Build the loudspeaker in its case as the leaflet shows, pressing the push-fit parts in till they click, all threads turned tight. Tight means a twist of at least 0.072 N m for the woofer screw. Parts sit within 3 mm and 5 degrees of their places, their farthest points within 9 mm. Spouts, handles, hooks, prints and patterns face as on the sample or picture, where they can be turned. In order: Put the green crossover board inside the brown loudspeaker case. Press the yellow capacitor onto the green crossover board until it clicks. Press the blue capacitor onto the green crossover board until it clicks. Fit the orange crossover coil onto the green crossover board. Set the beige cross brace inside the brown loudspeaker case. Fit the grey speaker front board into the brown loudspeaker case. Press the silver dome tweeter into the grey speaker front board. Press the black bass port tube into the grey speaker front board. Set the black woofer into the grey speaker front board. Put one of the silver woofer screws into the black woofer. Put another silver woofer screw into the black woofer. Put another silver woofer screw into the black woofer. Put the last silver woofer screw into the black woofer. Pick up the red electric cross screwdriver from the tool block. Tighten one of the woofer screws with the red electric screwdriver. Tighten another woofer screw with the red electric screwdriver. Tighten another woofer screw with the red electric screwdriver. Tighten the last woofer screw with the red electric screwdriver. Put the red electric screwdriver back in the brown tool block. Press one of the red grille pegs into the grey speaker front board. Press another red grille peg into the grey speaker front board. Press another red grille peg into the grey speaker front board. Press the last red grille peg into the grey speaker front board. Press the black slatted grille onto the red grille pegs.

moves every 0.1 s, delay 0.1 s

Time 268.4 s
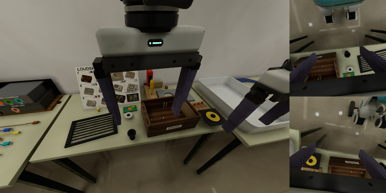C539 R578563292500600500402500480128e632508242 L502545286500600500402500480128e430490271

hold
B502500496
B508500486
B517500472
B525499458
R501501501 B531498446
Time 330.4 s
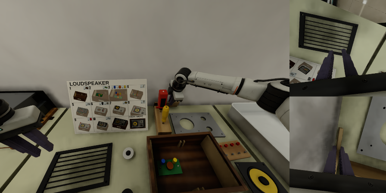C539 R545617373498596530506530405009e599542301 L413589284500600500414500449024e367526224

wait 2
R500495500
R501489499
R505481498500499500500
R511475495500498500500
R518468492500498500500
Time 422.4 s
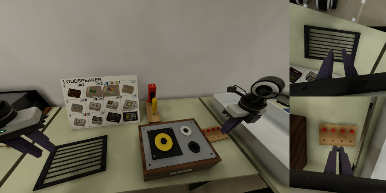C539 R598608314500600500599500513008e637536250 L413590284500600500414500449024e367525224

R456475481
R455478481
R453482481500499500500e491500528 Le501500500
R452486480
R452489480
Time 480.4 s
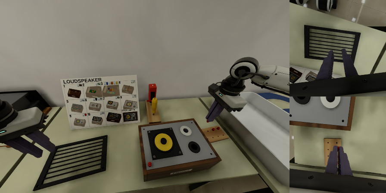C539 R579597324500600500490500600004e630534269 L413590284500600500414500449024e367525225

R449483493500504501500e479487530
R449485493500504501500
R449488494500504501500
R448492494500503501500
R447495493500504501500
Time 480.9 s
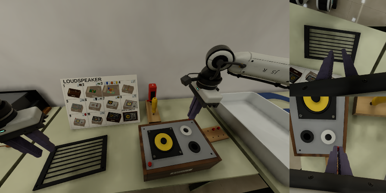C539 R551588321501600501497499600004e618527286 L413590284500600500414500449024e367525225

R447499493500504501500
R447503493500504501500e459490527
R447505493500504500500
R447505494500504501500
R451508494500503501500
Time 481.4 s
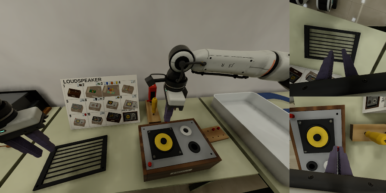C539 R522588317501600500505500600004e595522302 L413590284500600500414500449024e367525225

R456510495500503501500
R465511495
R475511496501502501500
R486510498
R494508500
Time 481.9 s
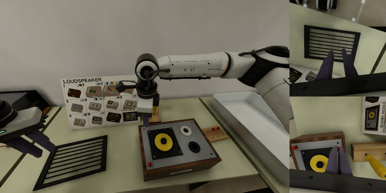C539 R501593314500600500510500600004e576524309 L413590284500600500414500449024e367525225

R498504500
R499501500
hold
hold
R501501501
R501503501499500500500
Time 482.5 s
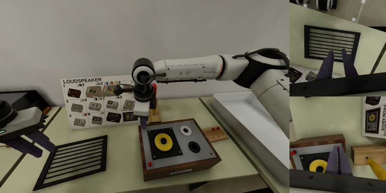C539 R499595313500600501510499599004e574525310 L413590284500600500414500449024e367525225

R501505501
R501506500
R500506500
R500507500
R500509500
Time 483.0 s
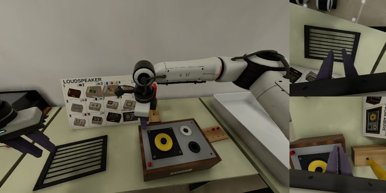C539 R499597314500600500510500599004e574526310 L413590284500600500414500449024e367525225

R500510500
R500510500
hold
hold
R500507500
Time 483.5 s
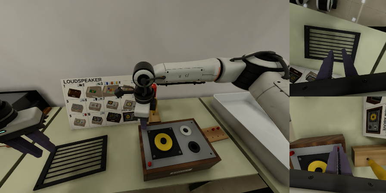C539 R499598314500600500510500599004e574526310 L413590284500600500414500449024e367525225

R500506500
R500508500
R500511500
R500515500
R501519500
R501520500
R501520500
